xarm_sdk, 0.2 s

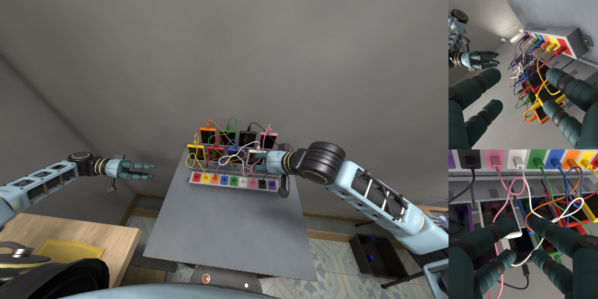R 452 -79 212, 53 37 -76, -23 93 29, 15, tips 19 -16 131, 19 16 131, -19 16 131, -19 -16 131. L 404 332 150, 11 -97 -21, 58 24 -78, 42, tips 19 29 131, 19 -29 131, -19 -30 131, -19 29 131. Base. Camera 131 11 624, 66 8 -75, 13 -99 0
right.set_servo_cartesian([451.6, -78.6, 212.0, 159.4, 35.3, -178.3])
right.set_gripper_position(117)
right.move_thumb(18.5, -15.9, 131.2)
right.move_index(18.6, 15.7, 131.0)
right.move_middle(-18.6, 15.9, 131.3)
right.move_ring(-18.6, -15.7, 131.3)
left.set_servo_cartesian([404.0, 332.1, 150.3, -105.3, 36.1, 177.6])
left.set_gripper_position(322)
left.move_thumb(19.0, 29.3, 131.1)
left.move_index(18.6, -29.3, 131.1)
left.move_middle(-18.6, -29.6, 131.2)
left.move_ring(-18.6, 29.3, 131.0)
base.move(0.0, 0.0, 0.0)

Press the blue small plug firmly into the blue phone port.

right.set_servo_cartesian([469.6, -46.1, 197.2, 171.2, 35.6, -178.7])
right.move_thumb(18.5, -15.7, 131.4)
right.move_index(18.6, 16.0, 131.1)
right.move_middle(-18.6, 15.9, 131.4)
right.move_ring(-18.6, -15.9, 131.4)
left.set_servo_cartesian([403.8, 332.2, 150.3, -105.3, 36.1, 177.6])
left.set_gripper_position(325)
left.move_thumb(19.0, 29.5, 131.2)
left.move_index(18.6, -29.5, 131.2)
left.move_middle(-18.6, -29.7, 131.1)
left.move_ring(-18.6, 29.8, 130.9)
